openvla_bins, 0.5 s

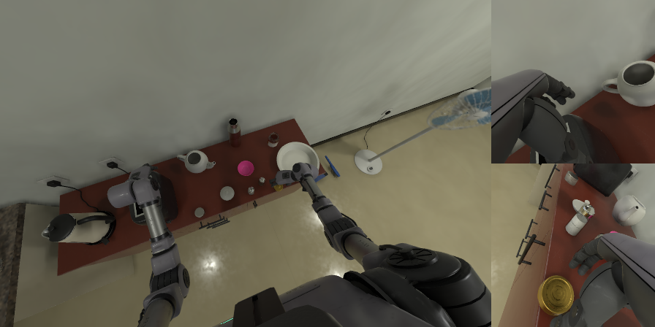R 204 125 977, 0 36 93, -100 1 0, 72, tips 15 3 125, 24 91 125, 5 90 125, -11 40 66, -27 38 60. L -414 74 751, 0 36 93, 35 87 -34, 96, tips 15 12 123, 26 -105 124, 5 -106 125, -16 -106 122, -40 -102 103. Base. Camera 1003, 0 -36 -93

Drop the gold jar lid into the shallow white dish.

128 140 146 128 128 128 192 128 128 128 128 128 128 128 128 128 128 128 128 128 128 128 128 128 128 128 128 128 255 128 128 128 128 128 128 128 128 128 128 128 128 128 128 128 128 128 128
